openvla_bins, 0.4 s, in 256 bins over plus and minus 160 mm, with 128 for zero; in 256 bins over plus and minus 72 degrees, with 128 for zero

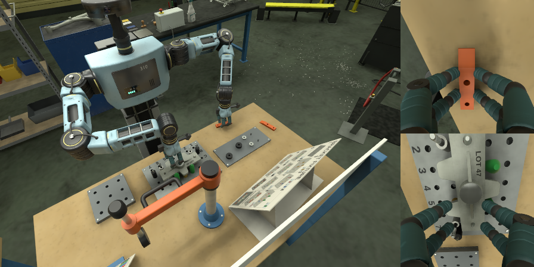R -120 116 899, 0 68 74, 49 64 -59, 40, tips 19 -28 131, 19 28 131, -19 28 131, -19 -28 130. L 138 -60 1185, 5 67 74, 29 70 -65, 15, tips 19 15 129, 19 -16 130, -19 -16 130, -19 15 130. Base. Camera 862, -5 -67 -74

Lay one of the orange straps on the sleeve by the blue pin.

62 130 105 129 149 149 92 128 128 128 128 128 128 128 128 128 128 128 128 122 105 95 128 128 128 0 128 128 128 128 128 128 128 128 128 128 128 128 128 128 128
